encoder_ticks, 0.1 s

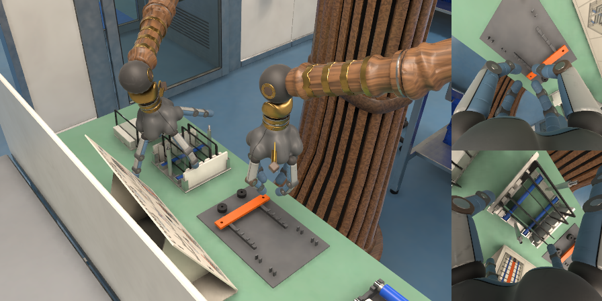R joints 21 44 -86 74 58 -95 -45, 550 -15 97, -33 -7 -94, -18 98 -1, 165, tips 0 -93 179, 144 0 159, 0 92 179, -143 0 160. L joints 70 73 -133 122 50 -67 -103, 427 297 148, 0 0 -100, 98 18 0, 37, tips 0 28 179, 28 0 179, 0 -28 178, -28 0 179. Torso joints 603. Base. Camera 945 1001 928, -38 -69 -62, -87 49 0
2284,2546,1067,2890,2704,964,1531,165,0,-93,179,144,0,159,0,92,179,-143,0,160,2845,2875,537,3433,2614,1290,882,37,0,28,179,28,0,179,0,-28,178,-28,0,179,603,0,0,2048

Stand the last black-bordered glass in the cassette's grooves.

2290,2548,1068,2904,2705,954,1536,166,0,-93,179,145,0,158,0,92,179,-145,0,159,2845,2875,537,3433,2614,1290,882,37,0,28,179,28,0,178,0,-28,178,-29,0,179,603,0,0,2048
